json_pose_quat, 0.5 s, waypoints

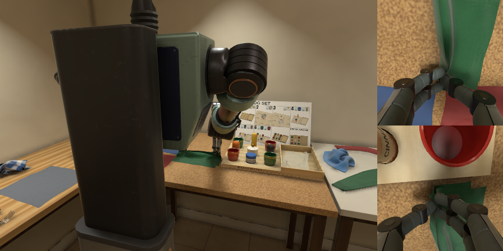R 609 -91 48, -5 1 -100, -100 8 6, 0, tips 0 -14 144, 12 0 145, -12 -2 145. L 623 103 49, -4 0 -100, -100 7 4, 0, tips 0 9 146, 12 -1 147, -12 -2 146. Base. Camera -466 -265 510, 92 28 -28, 29 -96 -2
{"right": {"position": [0.609, -0.091, 0.048], "rotation": [0.015, 0.678, -0.735, -0.023], "gripper": 0.000, "thumb": [0.000, -0.014, 0.144], "index": [0.012, 0.000, 0.145], "middle": [-0.012, -0.002, 0.145]}, "left": {"position": [0.623, 0.103, 0.049], "rotation": [0.016, 0.680, -0.733, -0.012], "gripper": 0.000, "thumb": [0.000, 0.009, 0.146], "index": [0.012, -0.001, 0.147], "middle": [-0.012, -0.002, 0.146]}, "base": [0.000, 0.000, 0.000]}

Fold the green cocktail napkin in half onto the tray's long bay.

{"right": {"position": [0.614, -0.092, 0.041], "rotation": [0.008, 0.678, -0.735, -0.018], "thumb": [0.000, -0.011, 0.143], "index": [0.012, -0.001, 0.144], "middle": [-0.012, -0.005, 0.144]}, "left": {"position": [0.629, 0.103, 0.041], "rotation": [0.013, 0.680, -0.733, -0.007], "thumb": [0.000, 0.000, 0.142], "index": [0.012, 0.006, 0.143], "middle": [-0.012, 0.003, 0.143]}}
